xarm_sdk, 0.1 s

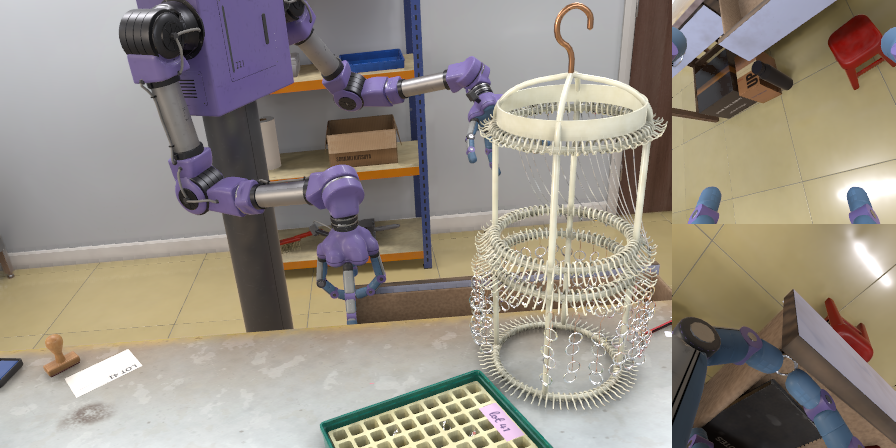R 454 -235 719, 1 -2 -100, 90 45 0, 11, tips 0 -15 163, 121 0 174, 0 16 162, -131 0 169. L 668 327 898, 54 -55 -64, -72 -70 -1, 195, tips 0 110 179, 110 0 179, 0 -110 179, -110 0 179. Camera 1049 -1260 1458, -47 78 -42, 88 47 -11
right.set_servo_cartesian([453.9, -235.2, 718.8, 179.9, 1.1, 116.4])
right.set_gripper_position(48)
right.move_thumb(0.0, -15.0, 163.3)
right.move_index(121.2, 0.2, 174.3)
right.move_middle(0.4, 15.7, 161.8)
right.move_ring(-131.3, -0.1, 169.3)
left.set_servo_cartesian([667.8, 326.9, 897.9, -178.8, -50.5, -46.8])
left.set_gripper_position(850)
left.move_thumb(0.0, 109.8, 178.8)
left.move_index(109.9, 0.0, 178.8)
left.move_middle(0.1, -109.9, 178.8)
left.move_ring(-109.9, 0.0, 178.8)

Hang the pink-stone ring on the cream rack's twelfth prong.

right.set_servo_cartesian([454.3, -232.7, 720.8, 180.0, 0.0, 116.4])
right.set_gripper_position(0)
right.move_thumb(0.0, -11.0, 159.8)
right.move_index(120.8, 0.2, 174.6)
right.move_middle(0.3, 13.1, 159.6)
right.move_ring(-131.6, 0.0, 168.4)
left.set_servo_cartesian([667.9, 326.8, 897.9, -178.8, -50.5, -46.8])
